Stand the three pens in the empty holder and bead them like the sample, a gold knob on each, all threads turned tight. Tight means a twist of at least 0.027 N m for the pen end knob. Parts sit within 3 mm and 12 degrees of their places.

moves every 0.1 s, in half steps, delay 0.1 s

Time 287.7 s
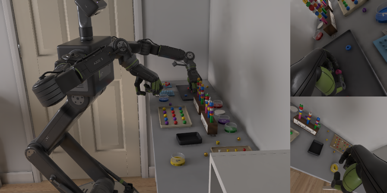C519 R501604544501600500600499491013t517527606i518567607m507544574r490540566l479539560e418581503 L567663720500600500480500598008t518469606i518437607m506457574r490460566l479460559e494595750

L498498500
Lt500495500i500504500
hold
Li500505500
Lt500499500i500502500
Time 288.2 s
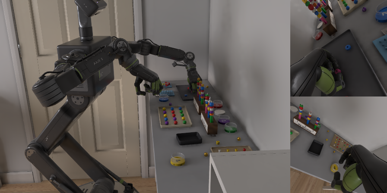C519 R501604544501600500600499491013t517527606i518567607m507544574r490540566l479539560e418581503 L567663720501600500480500598003t517465606i518439608m506457574r490460566l479460559e494596750

Lt500502499i500501499m500500499r500500499l500500499
Lm500500498r500500497l500500498
Lt500500499i500502499m500500497
Lr500500498l500500498
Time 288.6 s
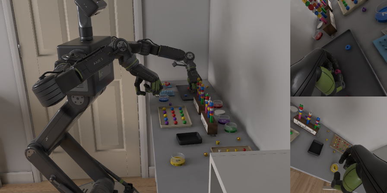C519 R501604544501600500600499491013t517527606i518567607m507544574r490540566l479539560e418581503 L567663720501600500480500598004t517467606i518440607m506457573r490460565l479460558e494595750

Lm500500498
Lr500499499
hold
L498490500
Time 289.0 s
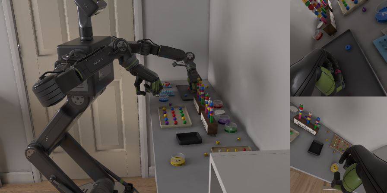C519 R501604544501600500600499491013t517527606i518567607m507544574r490540566l479539560e418581503 L567663720501600500480500598003t517466606i518441607m506457571r490459563l478460557e494595750

L498480500t500499500
L498464500
L499446498
L498428485
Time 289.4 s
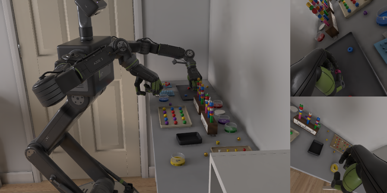C519 R501604544501600500600500491013t517527606i518567607m507544574r490540566l479539560e418581503 L567658720501600500480500598003t517466606i518441607m506457571r490459563l478460557e493594751

L499418465500498500500
L500418442500496500500
L502426422498494501500e509476496
L502432414498494501500
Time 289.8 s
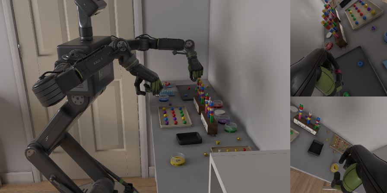C519 R500604544501600500600499491013t517527606i518567607m507544574r490540566l479539560e418581503 L568641711501600500478500598003t517466606i518441607m506457571r490459563l478460557e492589752

L502432412498494500500
L502432412498494500500
L500432411498494500500
L500432413498494500500
